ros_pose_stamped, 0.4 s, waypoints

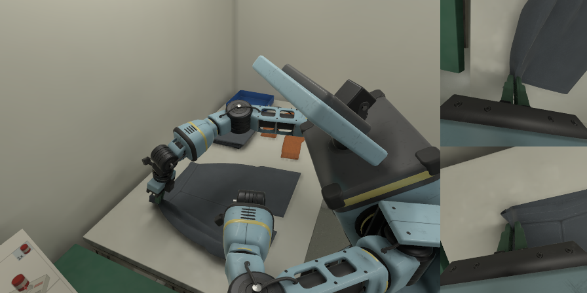R 692 -160 53, 24 -10 -97, -39 -92 0, 7. L 370 93 69, 1 1 -100, -38 -92 -1, 4. Base. Camera 405 675 839, 5 -83 -55, -100 -5 -2
right_pose: {position: {x: 0.6922, y: -0.1604, z: 0.0535}, orientation: {x: 0.972, y: -0.196, z: 0.126, w: 0.025}}
right_gripper: {position: 0.0067}
left_pose: {position: {x: 0.3698, y: 0.0927, z: 0.0693}, orientation: {x: -0.981, y: 0.195, z: -0.004, w: 0.007}}
left_gripper: {position: 0.0042}
base: {forward: 0.0000, left: 0.0000, turn_left: 0.000}

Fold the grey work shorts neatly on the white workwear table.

right_pose: {position: {x: 0.6904, y: -0.1654, z: 0.0589}, orientation: {x: 0.972, y: -0.196, z: 0.125, w: 0.026}}
right_gripper: {position: 0.0076}
left_pose: {position: {x: 0.3677, y: 0.0873, z: 0.0780}, orientation: {x: -0.981, y: 0.195, z: -0.002, w: 0.007}}
left_gripper: {position: 0.0000}
